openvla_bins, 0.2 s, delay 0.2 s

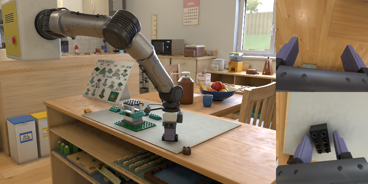R 131 174 1069, 1 98 20, 23 -19 95, 47. L -547 -302 1911, 1 98 20, 62 15 -77, 94. Base. Camera 413, -1 -98 -20

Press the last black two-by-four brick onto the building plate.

128 128 128 128 128 128 51 128 128 128 128 128 128 255 128 128 128
